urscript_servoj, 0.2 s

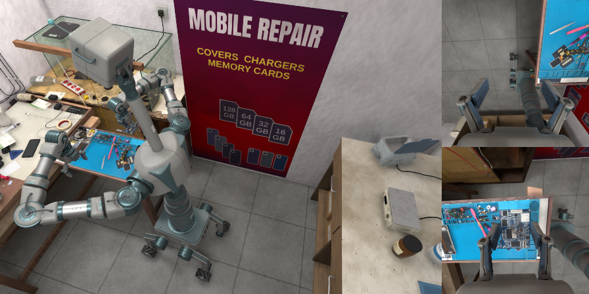R joints 120 51 -98 128 -80 101 -20, 395 -233 921, 3 -23 -97, -100 -9 -1, 59. L joints 112 42 -77 115 -73 105 -103, 426 148 992, 1 0 -100, 0 -100 0, 96. Torso joints 230. Base. Camera -478 564 2044, 22 -59 -78, -93 -36 1
servoj([2.0913, 0.8961, -1.7122, 2.2366, -1.3996, 1.7663, -0.3483]) # right
rq_move(99) # right
servoj([1.9539, 0.7245, -1.3516, 2.0029, -1.2674, 1.8258, -1.8059]) # left
rq_move(0) # left
set_torso([0.230])
set_base([0.000, 0.000, 0.0000])

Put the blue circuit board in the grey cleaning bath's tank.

servoj([1.9981, 0.8928, -1.6685, 2.2177, -1.4321, 1.7890, -0.3570]) # right
rq_move(109) # right
servoj([1.8789, 0.7128, -1.3246, 1.9865, -1.2997, 1.8443, -1.8144]) # left
set_torso([0.257])
